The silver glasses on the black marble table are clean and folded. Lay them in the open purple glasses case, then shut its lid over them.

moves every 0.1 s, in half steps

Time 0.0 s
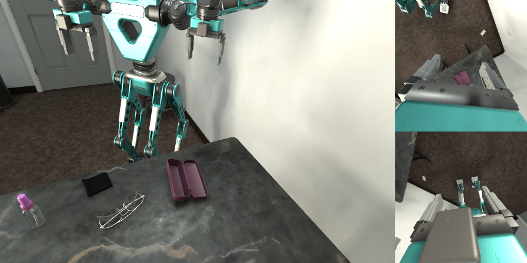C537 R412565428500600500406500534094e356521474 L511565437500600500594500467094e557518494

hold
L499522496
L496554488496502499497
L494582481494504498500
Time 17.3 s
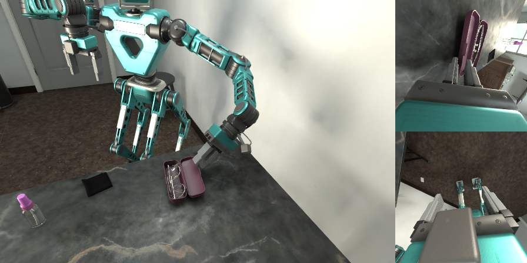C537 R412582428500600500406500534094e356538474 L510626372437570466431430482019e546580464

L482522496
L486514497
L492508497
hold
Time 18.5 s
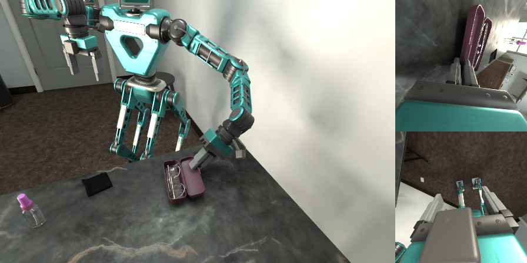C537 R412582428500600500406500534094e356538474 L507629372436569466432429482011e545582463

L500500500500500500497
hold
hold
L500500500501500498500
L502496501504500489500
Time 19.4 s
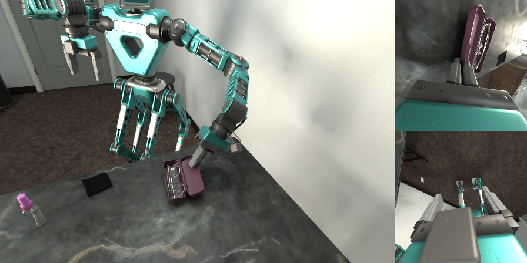C537 R412582428500600500406500534094e356538474 L507628372452583470419445479010e545579461

L498488499510500465500
L498488499508500465500
L496488499508500465500
L496488499510502467500
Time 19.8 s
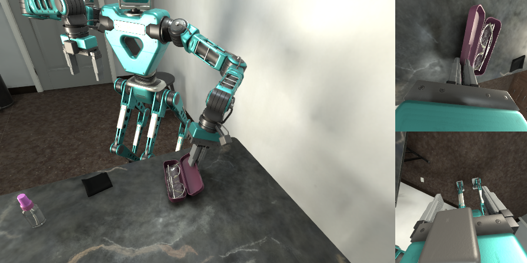C537 R412582428500600500406500534094e356538474 L507625372476594476407471476010e540577455

L494488498510502467500
L496490499508500465500
L494490498508500465500
L492490499508500465500
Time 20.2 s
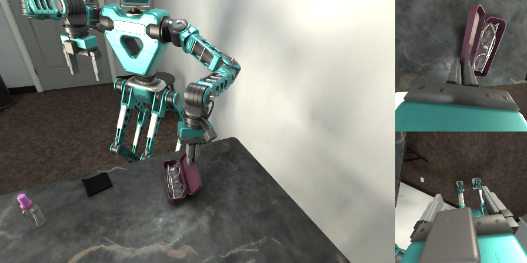C537 R412582428500600500406500534094e356538474 L505622371502599483403498475010e533577448

L492490499508500467500
L492490497508500467500
L492492497510500465500
L491492497510500465500
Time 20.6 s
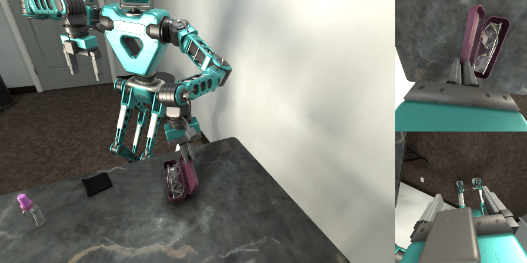C537 R412582428500600500406500534094e356538474 L504620371528596490406525476010e523576441

L490492499508500467500
L488494498508502467500
L489496496510502465500
L489496496510500465500
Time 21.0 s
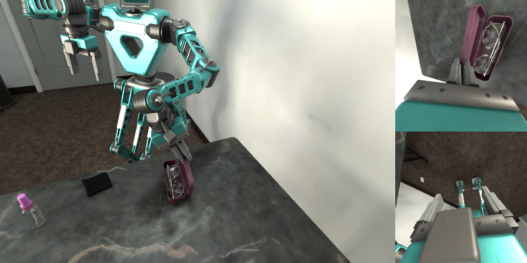C537 R412582428500600500406500534094e356538474 L501619370552585496416550479010e511575435

L488496498508500467500
L488498498508500467500
L488500498510500465500
L489500496510500465500
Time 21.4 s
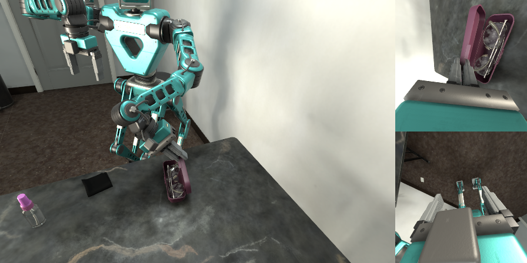C537 R412582428500600500406500534094e356538474 L499618370573568501433572483010e497575432

L489500496509502469511
L492502497504502482500
L498502499
L502500501500500500500
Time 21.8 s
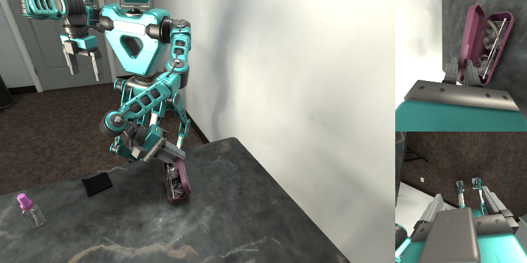C537 R412582428500600500406500534094e356538474 L497618369582556503444582486021e488576431

L498502499500500500515
L486506497499500504500
L474510495500500506500
L470512494500500506500
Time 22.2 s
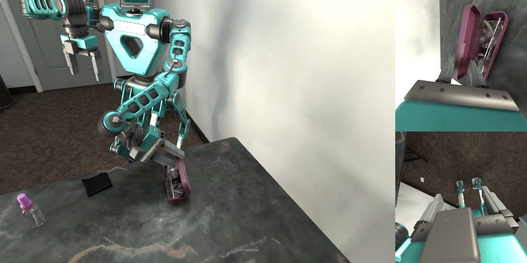C537 R412582428500600500406500534094e356538474 L495619369581558503443581486036e485576431

L469512491497500508500
L469514491495500515500
L469512491494500521500
L473514492495500519500
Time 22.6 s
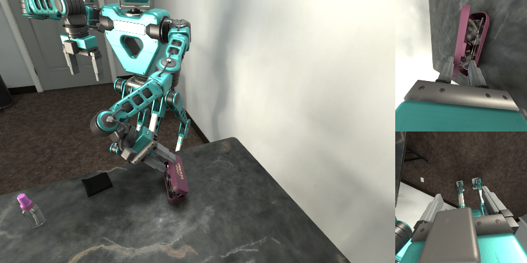C537 R412582428500600500406500534094e356538474 L488622367574567502434574484036e480575431

L477518494496500516500
L484522496499500510500
L492522499498500506500
L496518499499500504500
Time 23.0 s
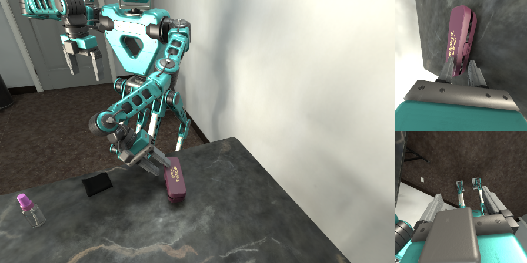C537 R412582428500600500406500534094e356538474 L484626366569573500428568482036e479576431

L498512499
L498506499
hold
hold
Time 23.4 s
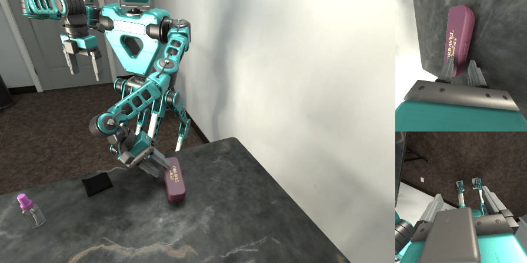C537 R412582428500600500406500534094e356538474 L484627366568573500428567482036e478576431

L494482500499500502540
L489456500499500502540
L485430499500500500540
L481420500500500500540
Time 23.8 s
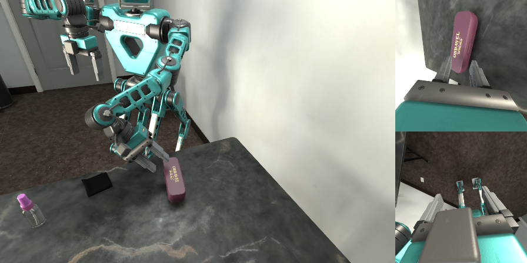C537 R412582428500600500406500534094e356538474 L482621366568573500428567482044e479573431

L481432500500500500540
L487452500500500500537
L494476500
hold
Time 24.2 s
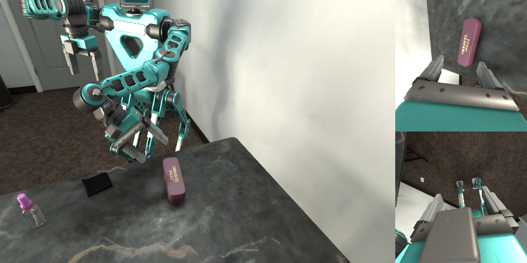C537 R412582428500600500406500534094e356538474 L479607366568574500428567482084e478567430

L500500500
L500500500
hold
hold
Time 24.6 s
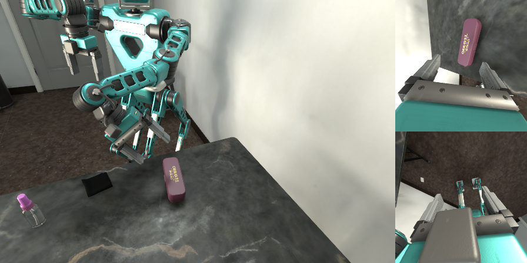C537 R412582428500600500406500534094e356538474 L479607366568574500428567482094e478567430

hold
hold
hold
hold
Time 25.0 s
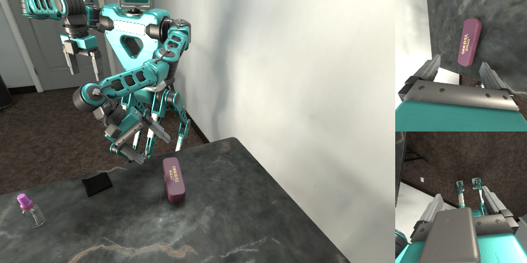C537 R412582428500600500406500534094e356538474 L479607366568574500428567482094e478567430

hold
hold
hold
hold
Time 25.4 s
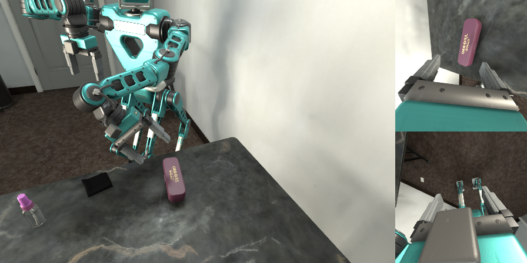C537 R412582428500600500406500534094e356538474 L479607366568574500428567482094e478567430

done
